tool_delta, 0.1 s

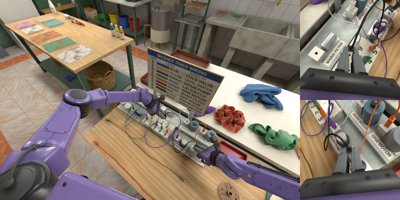R 260 708 260, -31 73 61, 89 0 46, 12. L 83 692 461, 62 77 -14, -22 0 -98, 12. Base. Camera 801, 0 76 65, 100 0 0

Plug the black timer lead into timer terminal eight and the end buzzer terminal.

R498501507500500500488 L482504511500500500488 B500500500
